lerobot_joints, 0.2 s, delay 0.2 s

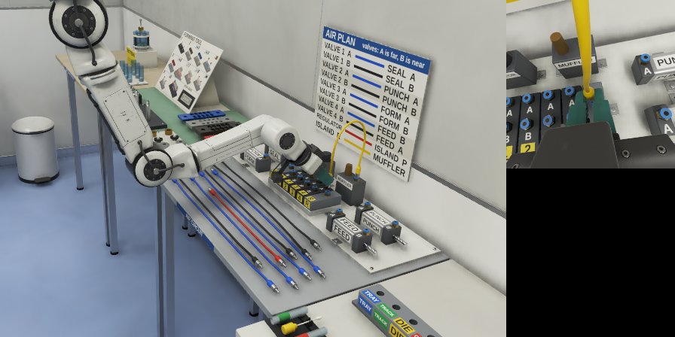R joints 37 16 -12 90 3 -58 0, 863 -339 958, 67 -30 -68, -41 -91 0, 12. Torso joints 606. Base. Camera -377 -982 1615, 73 53 -42, 61 -79 5
{"j1.pos": 37.3, "j2.pos": 15.6, "j3.pos": -12.5, "j4.pos": 90.0, "j5.pos": 3.5, "j6.pos": -57.8, "j7.pos": -0.1, "grip.pos": 12, "t1.pos": 606.3, "forward.pos": 0.0, "left.pos": 0.0, "turn_left.pos": 0.0}

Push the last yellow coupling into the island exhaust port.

{"j1.pos": 37.3, "j2.pos": 15.3, "j3.pos": -12.4, "j4.pos": 89.5, "j5.pos": 3.4, "j6.pos": -56.9, "j7.pos": -0.3, "grip.pos": 0, "t1.pos": 606.3, "forward.pos": 0.1, "left.pos": -0.2, "turn_left.pos": 0.0}
